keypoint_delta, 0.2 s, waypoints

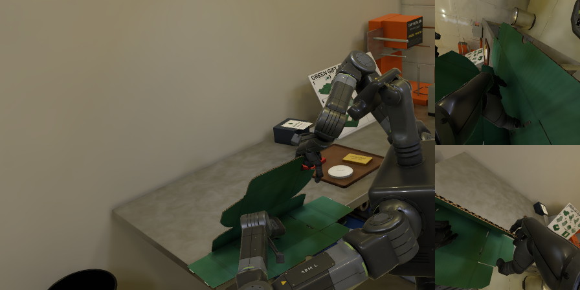R 173 730 1426, 0 100 0, -43 0 90, 43, tips 15 7 120, 15 86 121, 6 44 74, -10 40 66, -21 39 60. L 14 900 1347, -37 78 51, -81 1 -59, 59, tips 14 4 124, 15 -97 125, 6 -44 74, -10 -40 66, -21 -39 59. Base. Camera 914, -6 38 92, 99 14 0

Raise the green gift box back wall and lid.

R469483543501500497497499505t500500500i501499500r500501500l501500500 L500509500515504505491505488t514495501i504502501m500500500r500500499l500500500 B500500500
